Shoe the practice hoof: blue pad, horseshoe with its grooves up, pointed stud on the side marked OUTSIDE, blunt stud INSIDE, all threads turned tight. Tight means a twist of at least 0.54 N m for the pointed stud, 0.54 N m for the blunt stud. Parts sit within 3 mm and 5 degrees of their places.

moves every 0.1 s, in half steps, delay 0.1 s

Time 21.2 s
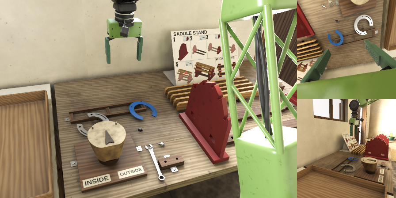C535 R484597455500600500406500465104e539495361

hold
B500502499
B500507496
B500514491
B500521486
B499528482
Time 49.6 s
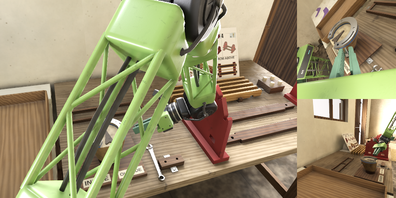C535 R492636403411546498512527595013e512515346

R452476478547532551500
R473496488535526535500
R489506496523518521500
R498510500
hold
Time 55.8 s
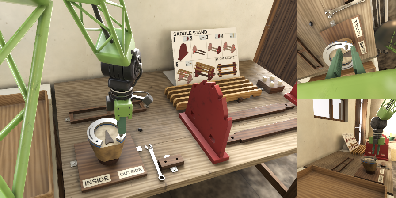C535 R487633397500600500523500403024e468484323

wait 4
R500506500500506500500
R500512500500514500500
R500522502500522500500
R500528500500524500500
R498526500500516502500
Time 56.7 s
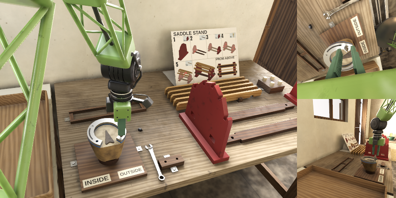C535 R487636398500600500513500401024e468485324

R498516500
hold
hold
hold
R502500500500500500475
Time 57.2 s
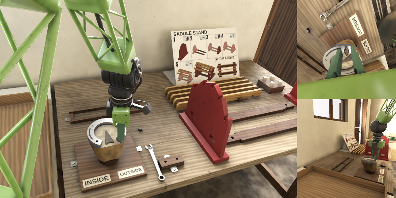C535 R487640398500600500506500400024e469487327

hold
hold
hold
R500500500500506498500
R498500500500534500500
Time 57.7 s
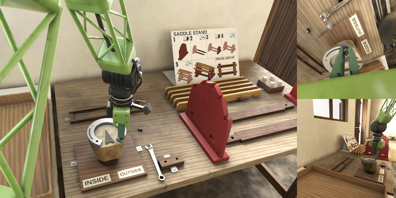C535 R487640398500600500506500400012e469487327

R498500500500566500500
R500500500500580500500
R500500500500582500500
R500500500500584500500
R500500500500584500500
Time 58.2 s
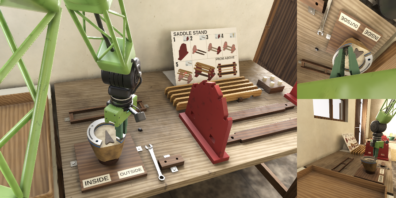C535 R487640398500600500446500416012e469487327

R500500500500584500500
R500500502500584500500
R500500502500582500500
R500500502500582500500
R500500500500584500500
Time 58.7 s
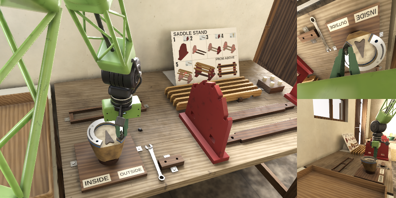C535 R487640398500600500403500477012e469487327

R500500500500584500500
R498500500500584500500
R498500500500584500500
R500500500500582500500
R500500502500582500500
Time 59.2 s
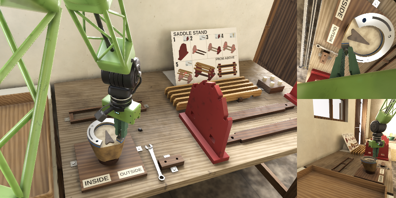C535 R487640398500600500415500552012e469487327

R500500502500584500500
R500500500502584500500
R500500500502584500500
R500500500500584500500
R500500502500582500500
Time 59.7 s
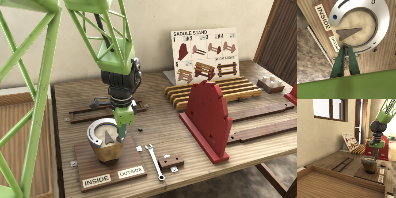C535 R487640398500600500476500597012e469487327

R500500500500582500500
R500500500500584500500
R500500500500584500500
R500500500500584500500
R500500500500584500500
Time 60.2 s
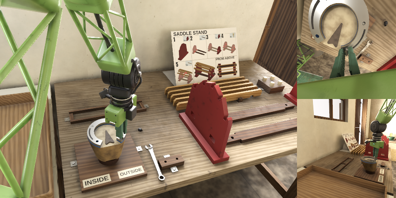C535 R487640398500600500550500586012e469487327

R500500500500582500500
R500500500500582500500
R500500500500584500500
R500500500500584500500
R500500500500582500500
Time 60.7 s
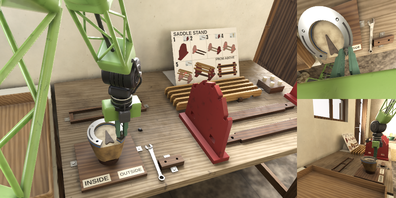C535 R487640398500600500596500526012e469487327

R500500500500556500500
hold
R500500500500504500500
hold
R498500500500498500510
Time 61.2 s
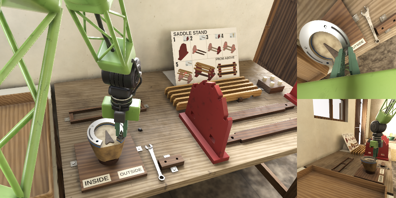C535 R487640398500600500600500494012e469487327

R498500500500472500508
R500500500500438500500
R502500500500420500500
R500500500500418500500
R500500500500418500500
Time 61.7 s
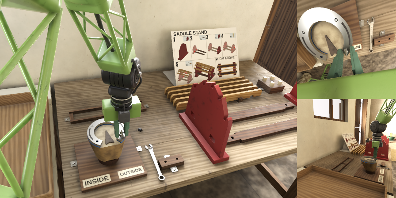C535 R487640398500600500593500538020e469487327

R500500500500416500500
R500500500500416500500
R500500500500416500500
R500500500500416500500
R500500500500416500500
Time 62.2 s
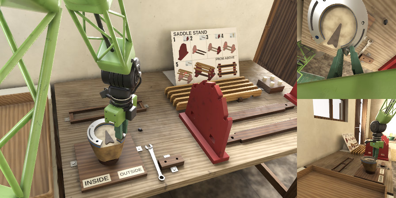C535 R487640398500600500539500592020e469487327

R500500500500418500500
R500500500500418500500
R500500500500416500500
R500500500500416500500
R500500500500416500500
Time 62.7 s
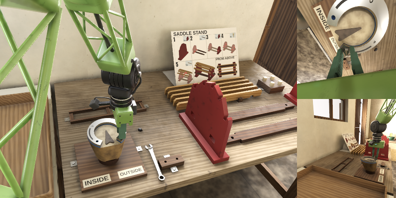C535 R487640398500600500464500593020e469487327

R500500500500416500500
R500500500500418500500
R500500500500418500500
R500500500500416500500
R500500500500416500500
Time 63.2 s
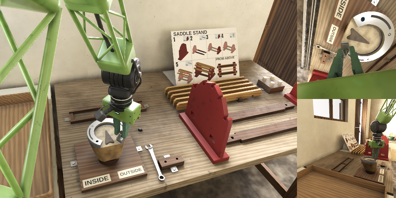C535 R487640398500600500409500542020e469487327

R500500500500416500500
R500500500500416500500
R500500500500418500500
R500500500500418500500
R500500500500416500500
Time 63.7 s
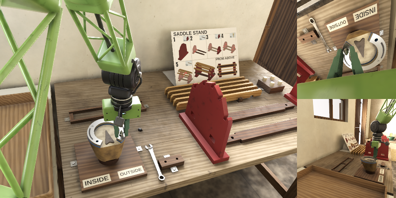C535 R487640398500600500406500466020e469487327

R500500500500416500500
R500500500500416498500
R500500500500416498500
R500500500500418500500
R500500500500418500500
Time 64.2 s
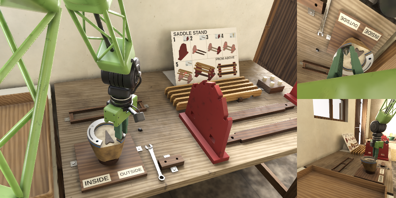C535 R487640398500600500457500410020e469487327

R500502500500416500500
R500500500500416500500
R500500500500418500500
R500500500500422500500
R500500500500450500500
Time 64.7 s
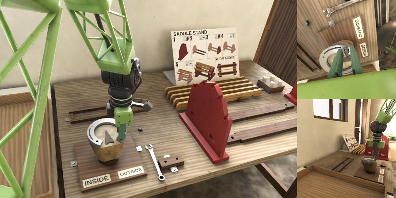C535 R487640398500600500531500405020e469487327

hold
hold
hold
R500500500500500500480
hold
hold
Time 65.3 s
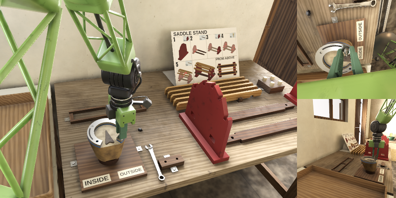C535 R487640398500600500545500411017e469487327

hold
R500500500500506500500
R500500500500534500500
R500500500500566500500
R500500500500580500500
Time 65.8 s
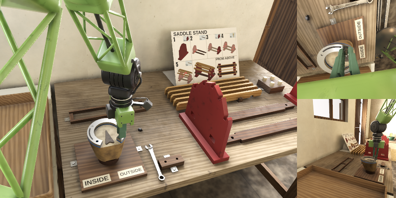C535 R487640398500600500529500404012e469487327

R500500500500582500500
R500500500500584500500
R500500500500584500500
R500500500500584500500
R500500500500582500500
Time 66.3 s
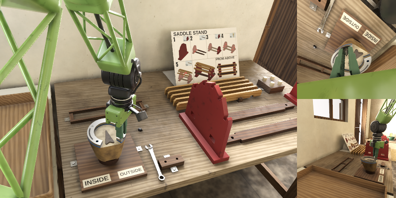C535 R487640398500600500454500411012e469487327

R500500500500582500500
R500500500500584500500
R500500500500584500500
R500500500500582500500
R500500500500582500500
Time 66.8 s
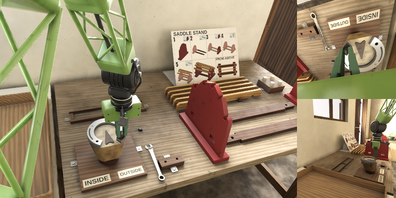C535 R487640398500600500405500468012e469487327

R500500500500584500500
R500500500500584500500
R500500500500584500500
R500500500500584500500
R500500500500582500500
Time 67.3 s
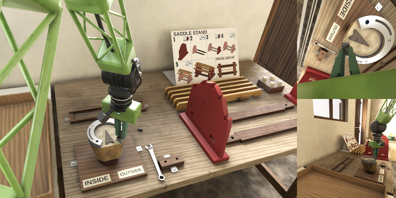C535 R487640398500600500410500544012e469487327

R500500500500582500500
R500500500500584500500
R498500500500584500500
R498500500500582500500
R500500500500582500500
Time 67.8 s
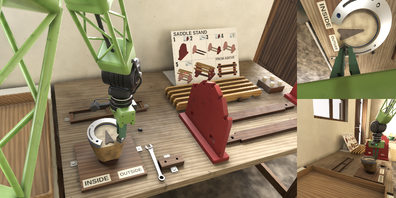C535 R487640398500600500466500594012e469487327

R500500500500584500500
R500500500500584500500
R500500500500584500500
R500500500500584500500
R500500500500582500500
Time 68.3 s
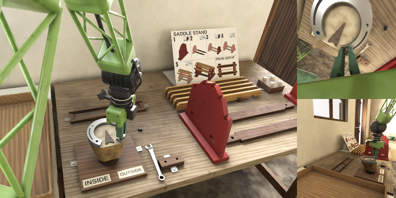C535 R487640398500600500542500591012e469487327

R500500500500582500500
R500500500500584500500
R500500500500584500500
R500500500500582500500
R500500500500582500500
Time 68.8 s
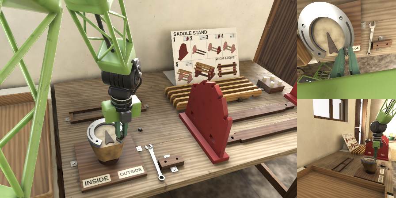C535 R487640398500600500593500536012e469487327

R500500500500574500500
R500500500500544500500
hold
hold
R500500500500464500510
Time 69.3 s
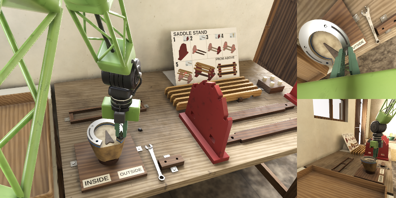C535 R487640398500600500600500495012e469487327

R500500500500430500508
R500500500500418500500
R500500500500416500500
R500500500500416500500
R500500500500416500500
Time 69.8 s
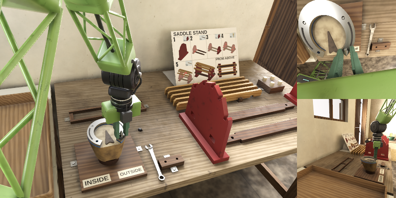C535 R487640398500600500583500556020e469487327

R500500500500418500500
R500500500500418500500
R500500500500416500500
R500500500500416500500
R500500500500416500500
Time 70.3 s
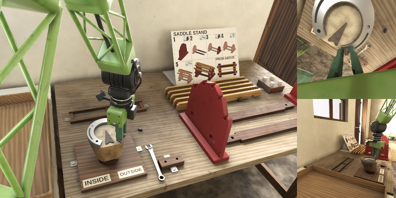C535 R487640398500600500521500598020e469487327

R500500500500416500500
R500500500500418500500
R500500500500418500500
R500500500500416500500
R500500500500416500500
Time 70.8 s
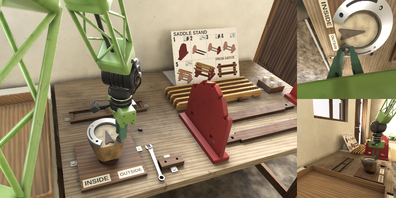C535 R487640398500600500447500585020e469487327

R500500500500416500500
R500500500500416500500
R500500500500418500500
R500500500500418500500
R500500500500416500500
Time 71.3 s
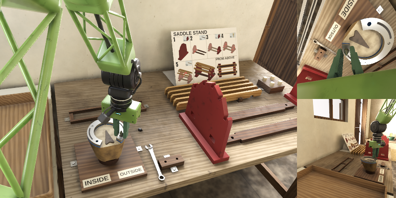C535 R487640398500600500403500523020e469487327

R500500500500416500500
R500500500500416500500
R500500500500416500500
R500500500500418500500
R500500500500418500500
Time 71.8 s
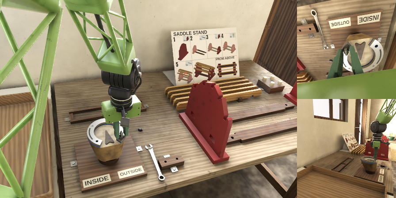C535 R487640398500600500415500448020e469487327

R500500500500416500500
R500502500500416500500
R500502500500416500500
R500500500500416500500
R500498500500418500500
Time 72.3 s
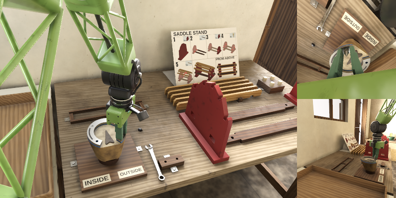C535 R487641398500600500475500403020e469487328

R500500500500418500500
R500500500500416500500
R500500500500426500500
R500500500502458500500
hold
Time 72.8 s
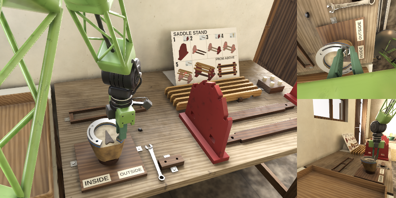C535 R487640398500600500544500410020e469487327

hold
hold
R500500500500500500480
hold
hold
hold
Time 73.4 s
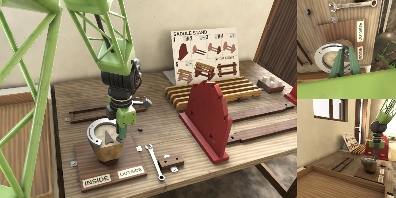C535 R487640398500600500546500411013e469487327

R500500500500510500500
R500500500500542500500
R500500500498570500500
R500500500498582500500
R500500500500582500500
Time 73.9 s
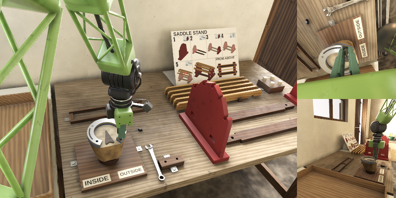C535 R487641398500600500520500402012e469487327

R500500500500582500500
R500500502500584500500
R500500502500584500500
R500498500500584500500
R500500500500584500500
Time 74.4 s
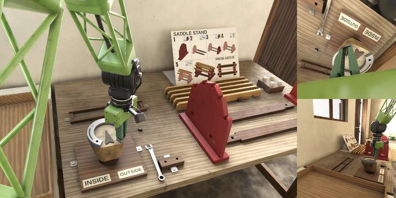C535 R487641398500600500446500416012e469487328

R500500500500584500500
R500498500500584500500
R500498500500584500500
R500500500500582500500
R498500500500582500500
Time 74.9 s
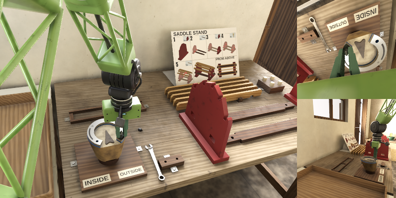C535 R487641398500600500402500479012e469487328

R500498500500584500500
R500498500500584500500
R500500500500584500500
R500500500500584500500
R500500500500584500500
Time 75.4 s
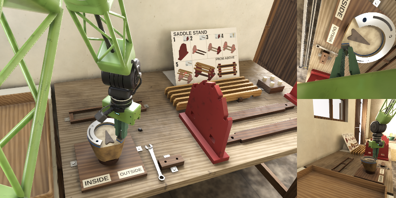C535 R487641398500600500415500553012e469487328

R500498500500582500500
R500498500500582500500
R500500500500584500500
R500500500500584500500
R500500500500584500500
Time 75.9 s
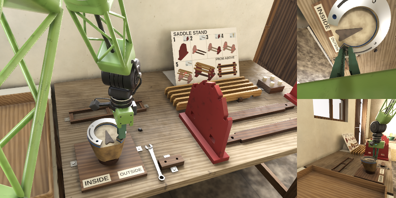C535 R487641398500600500476500597012e469487328

R500498500500584500500
R500498500500584500500
R500500500500584500500
R500500500500584500500
R500500500500582500500
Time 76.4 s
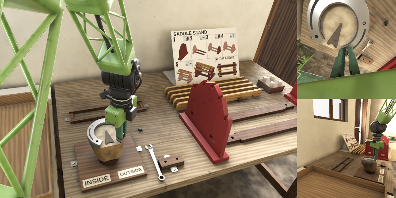C535 R487641398500600500551500586012e469487328

R500498500500582500500
R500498500500584500500
R500500500500584500500
R498500500500584500500
R500498500500568500500
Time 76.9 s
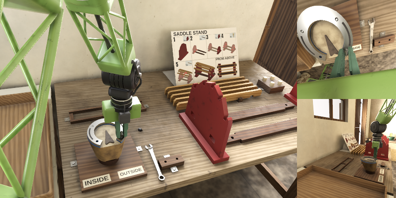C535 R487641398500600500597500526012e469487328

R500498500500536500500
hold
hold
R500500500500464500510
R500500500500430500508
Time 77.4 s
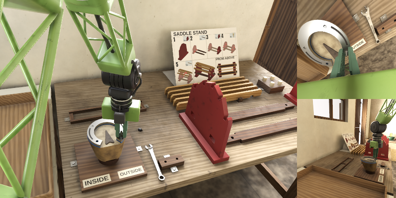C535 R487641398500600500600500494012e469487328

R500500500500418500500
R500500500500416500500
R500500500500416500500
R500500500500416500500
R500500500500416500500
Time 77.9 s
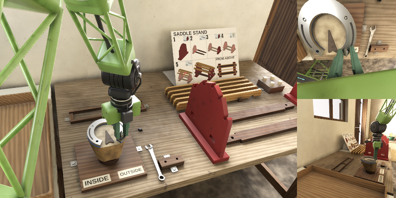C535 R487641398500600500579500561020e469487328

R500500500500418500500
R500500500500418500500
R500500500500416500500
R500500500500416500500
R500500500500416500500
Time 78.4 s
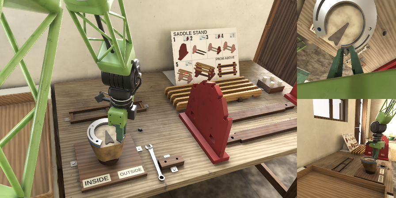C535 R487641398500600500514500599020e469487328

R500500500500416500500
R500500500500418500500
R500500500500418500500
R500500500500416500500
R500500500500416500500
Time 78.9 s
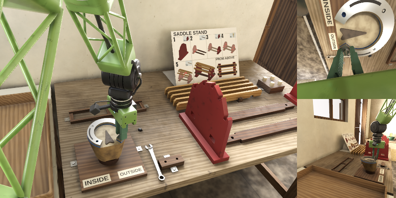C535 R487641398500600500441500581020e469487328

R500500500500416500500
R500500500500416500500
R500500500500418500500
R500500500500418500500
R500500500500416500500
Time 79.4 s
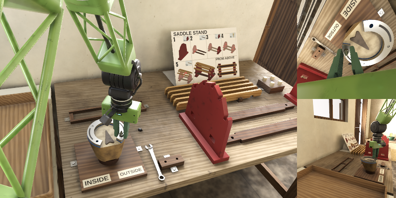C535 R487641398500600500401500516020e469487328

R500500500500416498500
R500500500500416498500
R500500500500416500500
R500500500500418500500
R500500500500418500500
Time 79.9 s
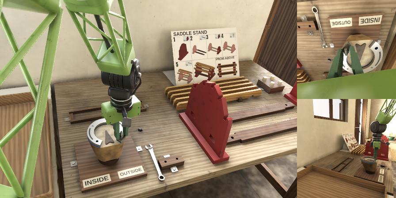C535 R487641398500600500419500442020e469487328

R498500500500416500500
R500500500500416500500
R500500500500416500500
R500500500500418500500
R500500500500418500500
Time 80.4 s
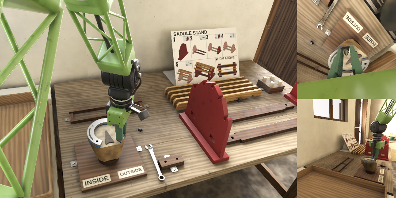C535 R487641398500600500482500402020e469487328

R500500500500416500500
R500500500500426500500
R500500500500458500500
hold
hold
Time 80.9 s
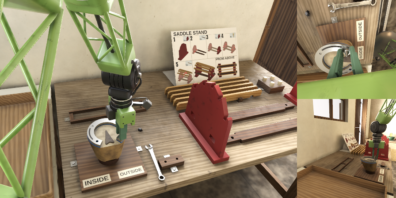C535 R487641398500600500545500411020e469487328

R500500500500500500480
hold
hold
hold
hold
